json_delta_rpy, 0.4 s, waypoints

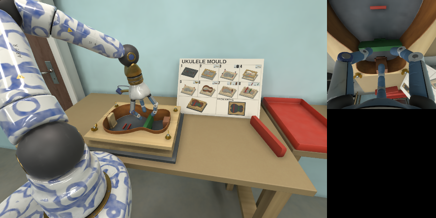R 423 -67 105, 7 -12 -99, 85 -52 12, 48, tips 0 -32 147, 28 16 146, -28 16 147. Base. Camera -117 -280 463, 84 20 -51, 21 -98 -4

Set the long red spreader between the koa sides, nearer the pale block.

{"arm": {"position": {"x": 0.2, "y": 0.0, "z": 4.8}, "rotation": {"roll": 0.0, "pitch": 0.2, "yaw": -0.1}, "grip": 0.33, "thumb": {"thumb_x": 0.0, "thumb_y": 1.0, "thumb_z": 0.0}, "index": {"index_x": -1.0, "index_y": 0.0, "index_z": 0.0}, "middle": {"middle_x": 1.0, "middle_y": 0.0, "middle_z": 0.0}}}
